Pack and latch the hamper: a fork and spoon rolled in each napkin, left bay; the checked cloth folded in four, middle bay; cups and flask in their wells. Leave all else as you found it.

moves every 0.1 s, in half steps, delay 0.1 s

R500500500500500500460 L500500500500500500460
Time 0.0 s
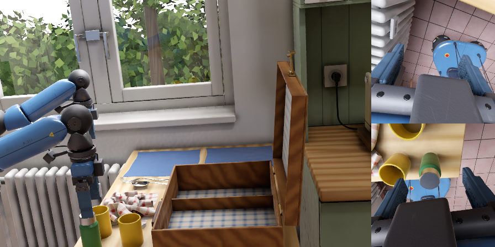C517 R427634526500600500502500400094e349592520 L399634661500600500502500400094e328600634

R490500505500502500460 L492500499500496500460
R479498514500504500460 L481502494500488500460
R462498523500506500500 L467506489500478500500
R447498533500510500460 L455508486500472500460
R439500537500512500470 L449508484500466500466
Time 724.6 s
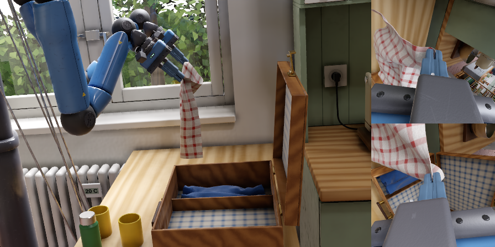C517 R491575620570571497571430498002e416587573 L495575691567574495574433497002e397581675

R516492497500508496500 L528492496501506494500
R506496498502504498500 L512494497
R500498498
hold
hold
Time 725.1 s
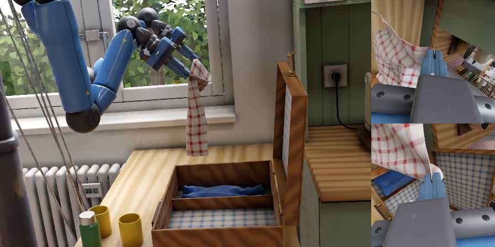C517 R495573619572569493569428493002e418586576 L503573690569572493571430493002e401579676

hold
hold
hold
L500500500
hold
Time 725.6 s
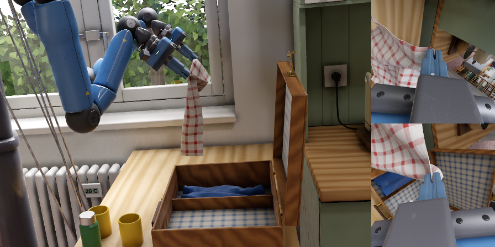C517 R495573619572569493569428493002e418586576 L503573690569572493571430493002e401579676

hold
hold
hold
hold
hold
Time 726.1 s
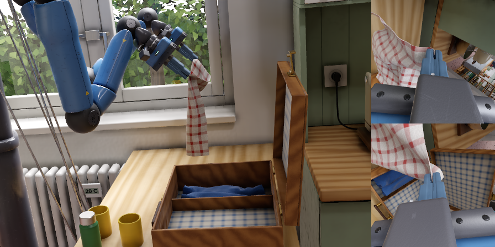C517 R495573619572569493569428493002e418586576 L503573690569572493571430493002e401579676

hold
hold
hold
hold
hold
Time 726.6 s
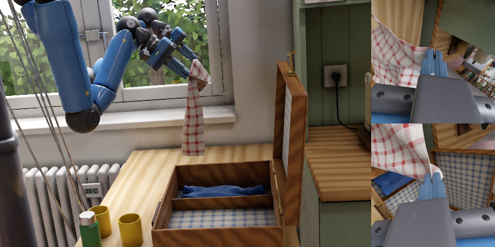C517 R495573619572569493569428493002e418586576 L503573690569572493571430493002e401579676

hold
hold
hold
hold
hold
